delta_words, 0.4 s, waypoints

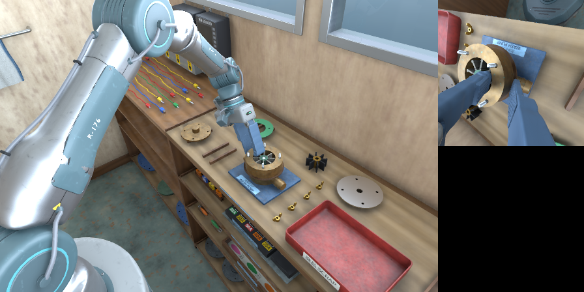R 48 598 691, 27 89 -38, -51 46 73, 35. Base. Camera 676, -5 64 77, 100 8 0

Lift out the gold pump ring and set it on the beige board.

R right 4 down 7 near 7 tipaway 4 tipleft 3 open 1 B500500500
